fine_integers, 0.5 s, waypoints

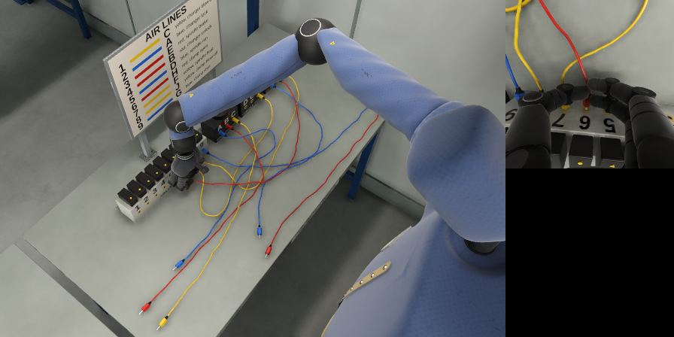R 848 -97 887, 11 -3 -99, -8 100 -4, 0, tips 0 -13 159, 15 5 160, -15 11 161. Base. Camera 125 410 2230, 36 -42 -83, -76 -65 0
84828,-9726,88717,-1252,30270,-589,0,0,-1251,15888,1517,534,16015,-1517,1056,16078,0,0,0

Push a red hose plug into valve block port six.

86762,-9573,88929,-1248,30265,-585,32,0,-649,15585,1517,111,15815,-1517,462,15778,6,-2,2
